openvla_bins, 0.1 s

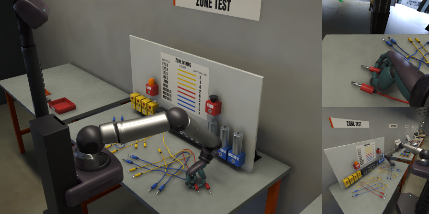R 166 391 1625, 9 100 -2, -99 9 -13, 4, tips 18 31 106, 19 57 108, 6 44 64, -10 42 57, -22 41 52. Base. Camera 1077, -2 -89 -45

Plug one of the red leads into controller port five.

126 115 129 129 119 122 0 128 128 128 128 128 128 128 128 128 128 128 128 128 129 128 128 128 128
